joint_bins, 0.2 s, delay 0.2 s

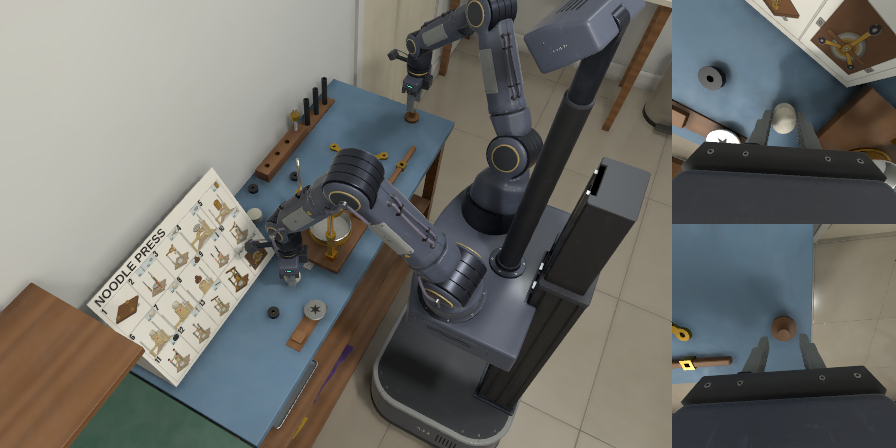R joints 11 30 -26 97 -6 45 -29, 420 -438 867, 0 0 -100, 0 -100 0, 44. L joints -7 37 -19 108 -15 34 34, 441 256 828, 0 0 -100, 50 -86 0, 34. Torso joints 498. Base. Camera -28 857 2077, 29 -51 -81, -87 -48 -1

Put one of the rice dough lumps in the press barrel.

128 128 128 128 128 128 128 101 117 110 129 125 126 152 129 75 128 128 128 128
